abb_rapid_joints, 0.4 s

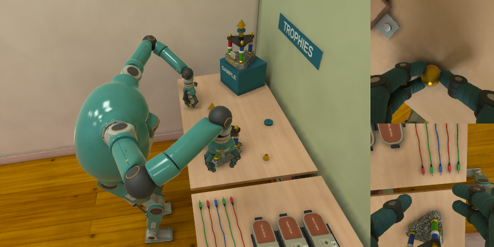R joints 109 99 -68 106 -70 100 38, 431 -382 306, 1 1 -100, -100 6 -1, 50, tips 0 -34 146, 12 32 147, -12 33 147. L joints 78 96 -83 122 -97 61 3, 376 371 25, 0 0 -100, 72 -69 0, 14, tips 0 17 145, 12 -15 147, -12 -15 147. Torso joints 428. Base. Camera 323 -967 1056, 0 75 -66, 99 -10 -11
T_ROB_R: MoveAbsJ [108.9,99.2,-68.4,105.8,-69.8,100.5,38.1], vmax, fine, tool0;
T_ROB_R: g_MoveTo 50.0;
T_ROB_R: Set_thumb [0.0,-34.4,146.0];
T_ROB_R: Set_index [11.5,32.5,147.0];
T_ROB_R: Set_middle [-11.5,33.0,146.9];
T_ROB_L: MoveAbsJ [77.9,95.9,-83.1,121.8,-96.7,60.6,2.9], vmax, fine, tool0;
T_ROB_L: g_MoveTo 14.4;
T_ROB_L: Set_thumb [0.0,16.5,145.1];
T_ROB_L: Set_index [11.5,-15.0,146.9];
T_ROB_L: Set_middle [-11.5,-14.9,146.8];
Set_torso [428.4];
Set_base [0.0,0.0,0.0];

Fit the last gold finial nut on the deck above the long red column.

T_ROB_R: MoveAbsJ [109.0,99.3,-68.4,105.8,-69.7,100.5,38.1], vmax, fine, tool0;
T_ROB_R: g_MoveTo 50.2;
T_ROB_R: Set_thumb [0.0,-34.5,146.0];
T_ROB_R: Set_index [11.5,32.7,147.0];
T_ROB_R: Set_middle [-11.5,33.1,146.8];
T_ROB_L: MoveAbsJ [87.4,91.7,-81.7,125.7,-93.2,69.2,24.2], vmax, fine, tool0;
T_ROB_L: g_MoveTo 0.0;
T_ROB_L: Set_thumb [0.0,7.0,141.7];
T_ROB_L: Set_index [11.5,-7.3,144.5];
T_ROB_L: Set_middle [-11.5,-8.5,144.4];
Set_base [0.2,-0.1,0.0];
